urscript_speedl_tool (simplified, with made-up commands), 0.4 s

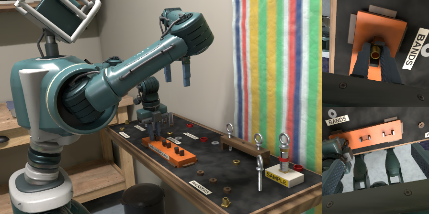R 40 200 1097, 0 100 0, 48 0 -88, 110. L -58 433 1200, 2 99 10, 88 -7 47, 18. Base. Camera 484, -2 25 97, 100 8 0

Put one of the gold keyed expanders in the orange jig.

right: speedl(in_tool([0.000, 0.000, 0.000, 0.00, 0.00, 0.00]), a=5)
right: rq_move(0)
left: speedl(in_tool([0.004, 0.005, 0.007, 0.14, -0.15, -0.01]), a=5)
left: rq_move(222)
set_base([0.000, 0.000, 0.000])
